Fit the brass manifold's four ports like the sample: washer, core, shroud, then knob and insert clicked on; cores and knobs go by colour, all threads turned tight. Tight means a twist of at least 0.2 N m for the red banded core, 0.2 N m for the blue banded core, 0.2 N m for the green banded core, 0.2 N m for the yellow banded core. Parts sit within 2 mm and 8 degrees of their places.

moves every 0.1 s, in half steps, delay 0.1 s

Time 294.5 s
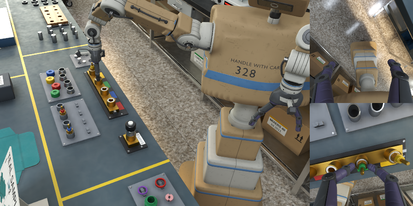C539 R440690535500600500460500592029t500476646i500522646e470589499 L605658423500600500401500516126t500575646i500426647e657580416

R504498502500436500500
hold
R501496502498496501500
hold
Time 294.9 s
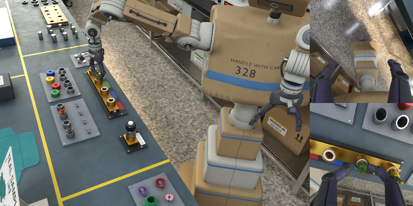C539 R440690536500600500436500577030t500476646i500522646e470590498 L605658423500600500401500516126t500575646i500426647e657580416

hold
R503498500500502500500t500505500i500496500
hold
R502496503500504500500t500505500i500500501
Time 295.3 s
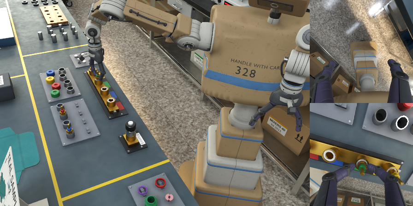C539 R440690535500600500436500577025t500480646i500521646e470590498 L605658422500600500401500515126t500575646i500426647e657580416

R502496503500512500500t500505500i500502500
R503498500500548500500t500505500i500502500
R503496500500588500500t500501500i500498500
R502496503500608500500t500504498i500490498
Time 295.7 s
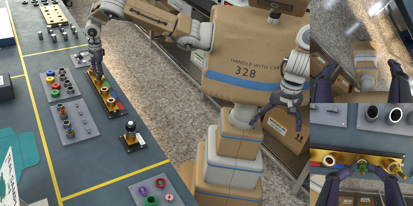C539 R440690535500600500468500595022t500484646i500522647e470588500 L605658422500600500401500516126t500575646i500426647e657580416

R502498503500614500500t500508496i500483495e505488514
R501498502500614500500t500512495i500481493
R501496502500614500500
R504496502498616501500t500512495i500482493
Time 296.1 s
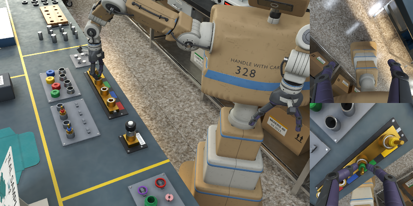C539 R439690536500600500542500591017t500484645i500518646e472586502 L605658423500600500401500516126t500575646i500426647e657580416

R504496502498614501500
R504496502500614500500
R504496502500616500500
R503496500500616500500
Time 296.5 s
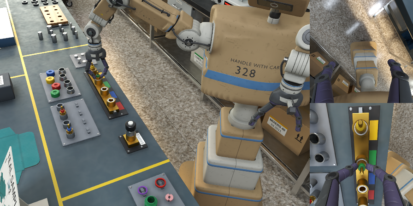C539 R439690536499600500599501515017t500484645i500518646e475581509 L605658423500600500401500516126t500575646i500426647e658580416

R503496500499614498500
R504496499499616498500
R504496499500616500500
R504496499500614500500e507498520
